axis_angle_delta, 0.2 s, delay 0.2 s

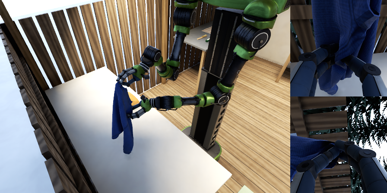R 687 -72 606, 100 9 4, -4 -1 100, 0, tips 0 -5 145, 12 2 147, -12 6 147. L 675 -62 360, 96 -16 -21, -18 -98 -8, 0, tips 0 6 146, 12 -6 148, -12 -4 147. Base. Camera 1004 590 1134, -43 -62 -66, -79 61 -5

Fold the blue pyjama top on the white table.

right position: 0.1 0.0 -0.1; rotation: -0.80 -0.58 0.17 0.1; thumb: 0.0 2.4 -1.4; index: 0.0 -2.0 -1.1; middle: 0.0 -2.1 -1.1
left position: 0.0 0.0 0.0; thumb: 0.0 -2.6 -1.5; index: 0.0 2.2 -1.2; middle: 0.0 2.0 -1.1
base: 0.0 0.0 0.0
